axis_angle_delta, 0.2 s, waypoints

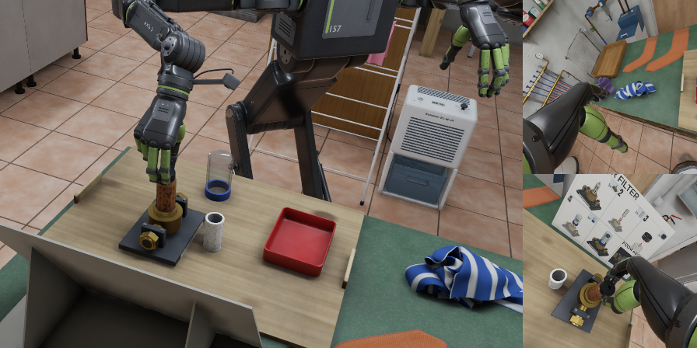R 398 -577 168, 1 2 -100, 75 -66 -1, 24, tips 14 29 124, 24 68 126, 6 68 126, -10 42 57, -22 41 51. L 505 -13 363, 0 0 -100, -100 0 0, 96, tips 15 12 123, 21 -106 124, 4 -106 125, -13 -107 122, -28 -104 102. Base. Camera 1204 -846 777, -71 41 -57, 42 90 12

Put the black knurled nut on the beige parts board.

right position: 0.0 0.3 0.3; rotation: 0.01 -0.04 1.00 21.1; gripper: 0.9; thumb: 0.2 1.9 -0.6; index: -0.2 -1.6 -0.4; middle: 0.0 -1.5 -0.5; ring: -0.1 0.1 -0.1; little: 0.0 0.0 0.0
left position: 0.0 0.1 0.0
base: 0.0 0.0 0.0
